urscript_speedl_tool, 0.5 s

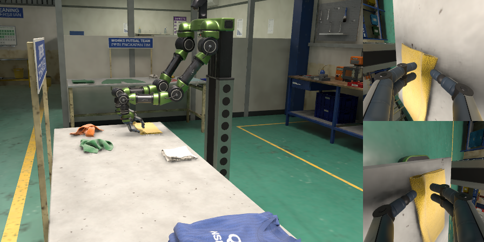R -348 602 2488, 67 71 23, 68 -71 22, 27, tips 0 -22 145, 12 21 146, -12 21 146. L -271 603 2267, 67 71 23, -67 71 -23, 27, tips 0 22 146, 12 -22 146, -12 -22 147. Base. Camera 1441, 0 23 97, 100 -1 0

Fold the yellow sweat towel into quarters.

speedl(in_tool([0.012, 0.002, -0.044, 0.13, -0.03, 0.13]), a=5) # right
rq_move(202) # right
set_thumb([0.000, 0.000, 0.000]) # right
set_index([0.000, 0.000, 0.000]) # right
set_middle([0.000, 0.000, 0.000]) # right
speedl(in_tool([-0.001, 0.002, -0.045, -0.13, -0.01, -0.04]), a=5) # left
rq_move(202) # left
set_thumb([0.000, 0.000, 0.000]) # left
set_index([0.000, 0.000, 0.000]) # left
set_middle([0.000, 0.000, 0.000]) # left
set_base([0.000, 0.000, 0.000])
